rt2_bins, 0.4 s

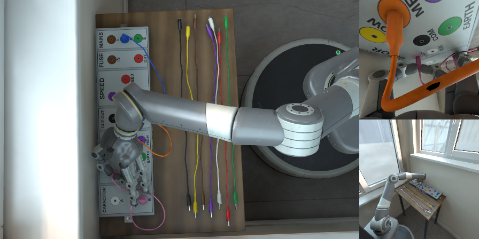R 804 -70 65, 53 46 -71, -52 84 15, 5, tips 0 -16 158, 30 96 176, 0 12 159, -30 97 175. Base. Camera 614 12 1373, -4 -11 -99, -90 43 -1

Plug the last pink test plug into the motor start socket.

0 128 128 129 128 128 128 233 128 108 140 128 149 114 128 158 148 128 148 116 128 128 128
